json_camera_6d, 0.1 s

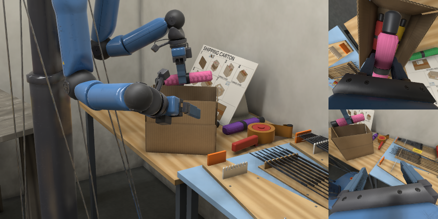R 50 15 1506, 52 21 83, 85 -7 -52, 94. L 70 -115 1947, 14 96 23, 8 -24 97, 45. Base. Camera 821, 0 -94 -34
{"right": {"position": [0.050, 0.015, 1.506], "rotation": [0.047, -0.975, 0.217, 0.852, -0.075, -0.518], "gripper": 0.094}, "left": {"position": [0.070, -0.115, 1.947], "rotation": [-0.987, 0.118, 0.112, 0.081, -0.240, 0.967], "gripper": 0.045}, "base": [0.000, 0.000, 0.000]}

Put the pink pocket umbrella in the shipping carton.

{"right": {"position": [0.050, 0.015, 1.506], "rotation": [0.047, -0.975, 0.217, 0.852, -0.075, -0.518], "gripper": 0.094}, "left": {"position": [0.067, -0.109, 1.935], "rotation": [-0.985, 0.099, 0.141, 0.115, -0.230, 0.967], "gripper": 0.035}, "base": [0.000, 0.000, 0.000]}
